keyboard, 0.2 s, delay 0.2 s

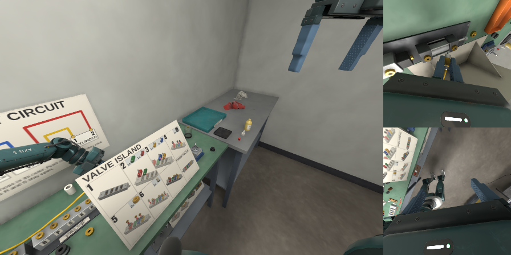R 265 37 285, 0 100 0, 99 0 13, 110. L -365 487 376, 62 78 12, 62 -57 54, 13. Base. Camera 1437, 0 55 83, 100 0 0

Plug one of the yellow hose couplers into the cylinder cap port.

L> a2 r5 s11 k12 q12 l4 x13
